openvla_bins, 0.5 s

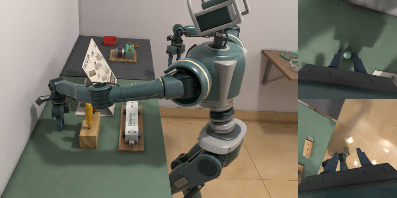R 149 -209 1874, -9 87 49, 73 -27 62, 56. L -409 121 1457, -7 87 49, -4 -49 87, 35. Base. Camera 862, 8 -87 -49

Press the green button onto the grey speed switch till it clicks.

128 128 128 128 128 128 129 128 129 128 129 126 128 5 128 128 128
